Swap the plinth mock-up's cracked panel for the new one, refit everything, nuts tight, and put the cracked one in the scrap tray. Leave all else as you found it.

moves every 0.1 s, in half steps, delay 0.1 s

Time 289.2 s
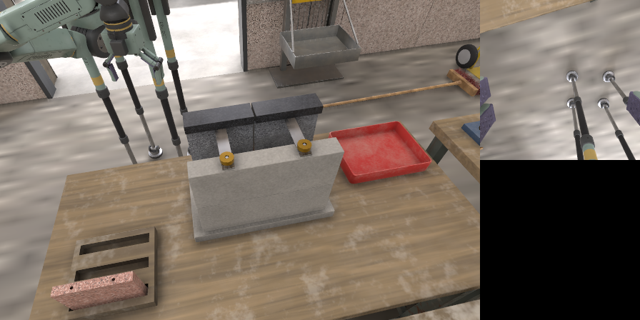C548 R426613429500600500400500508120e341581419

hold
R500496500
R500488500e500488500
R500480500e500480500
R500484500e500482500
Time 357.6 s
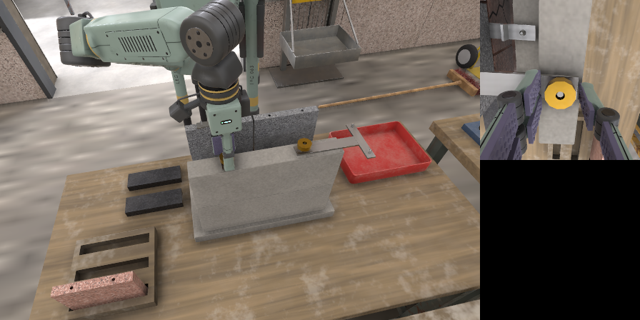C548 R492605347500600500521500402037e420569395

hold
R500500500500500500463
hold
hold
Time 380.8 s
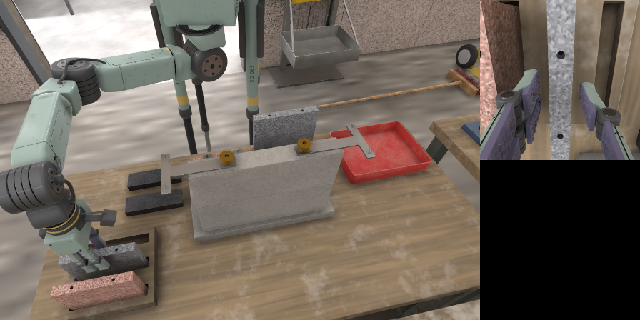C548 R420644315500600500481500598039e400595403

R500412543
R501432570
R502444589
R502454601
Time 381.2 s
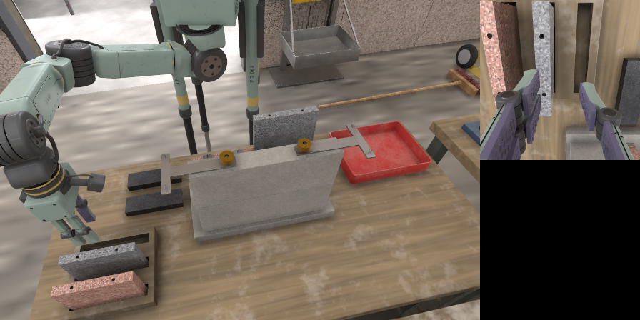C548 R420626323500600500481500598039e399585409

R501456608
R503456607
R506458605
R520458605
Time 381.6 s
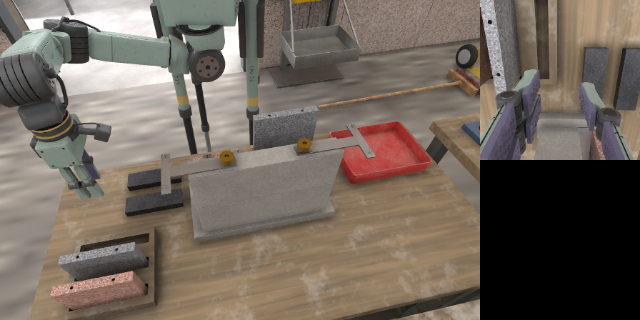C548 R420616345500600499481501598039e392581427

R538462598
R565470583502500499503
R587480562
R603488540
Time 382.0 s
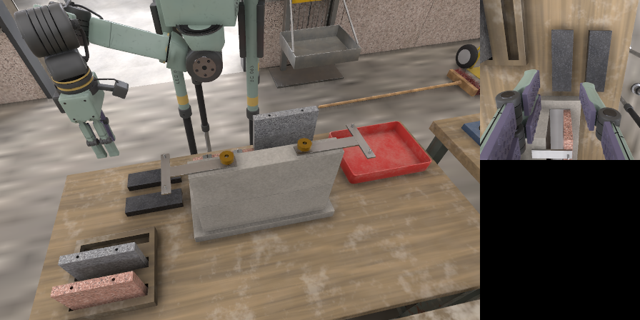C548 R428608365500600499481501598040e390577441

R610494528
R614496523e520478453
R615496521e521488437
R617496520
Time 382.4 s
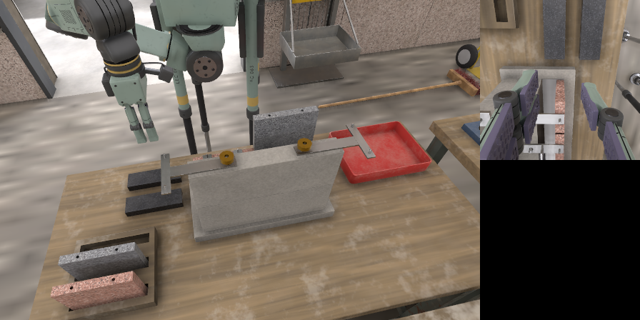C548 R449606372499600499481501598042e393571437

R614498519e533482430
R618498521e538484423
R617498520e544492413
R617496520e552494407
